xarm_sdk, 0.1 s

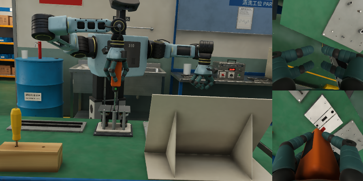R 364 -146 249, 0 0 -100, -37 93 0, 18, tips 18 -18 130, 19 16 130, -19 18 131, -19 -18 130. L 396 320 180, 0 0 -100, 0 -100 0, 13, tips 18 14 109, 19 -14 109, -19 -15 109, -19 14 109. Base. Camera 1372 -571 415, -87 45 -19, 45 89 5
right.set_servo_cartesian([363.7, -146.0, 248.6, -179.8, -0.1, -158.0])
right.set_gripper_position(134)
right.move_thumb(18.1, -17.7, 130.1)
right.move_index(18.6, 16.2, 129.8)
right.move_middle(-18.6, 18.4, 130.7)
right.move_ring(-18.6, -18.4, 130.2)
left.set_servo_cartesian([395.6, 320.0, 179.7, 179.9, 0.2, 0.0])
left.set_gripper_position(96)
left.move_thumb(18.5, 14.3, 109.3)
left.move_index(18.6, -14.5, 109.0)
left.move_middle(-18.6, -14.7, 108.9)
left.move_ring(-18.6, 14.4, 108.6)
base.move(0.0, 0.0, 0.0)

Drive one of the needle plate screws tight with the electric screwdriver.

right.set_servo_cartesian([363.0, -146.6, 251.2, -179.9, -0.1, -159.1])
right.set_gripper_position(20)
right.move_thumb(17.2, 4.4, 120.7)
right.move_index(20.6, -17.9, 108.2)
right.move_middle(-16.6, -18.6, 107.6)
right.move_ring(-16.6, 16.7, 109.2)
left.set_servo_cartesian([395.4, 319.9, 179.8, 179.9, 0.1, 0.0])
left.set_gripper_position(95)
left.move_thumb(18.5, 14.4, 109.2)
left.move_index(18.6, -14.7, 108.9)
left.move_middle(-18.6, -14.8, 108.8)
left.move_ring(-18.6, 14.1, 108.5)
